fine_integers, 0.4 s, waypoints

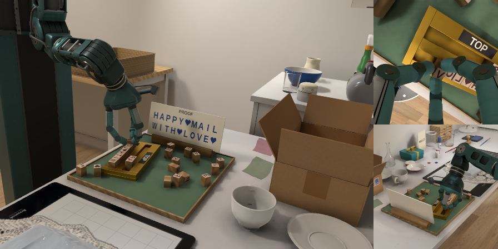R 303 73 52, 22 10 -97, 45 -89 1, 14, tips 0 -11 149, 15 8 152, -15 9 152. Base. Camera 923 -443 399, -60 72 -35, 75 65 8
30315,7311,5242,-29873,-7199,-3693,1413,0,-1130,14942,1468,848,15154,-1545,892,15171,0,0,0

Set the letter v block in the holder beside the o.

30239,7182,4892,-30151,-7412,-2543,31,0,-1137,14972,788,417,14884,-808,528,14857,-18,0,1
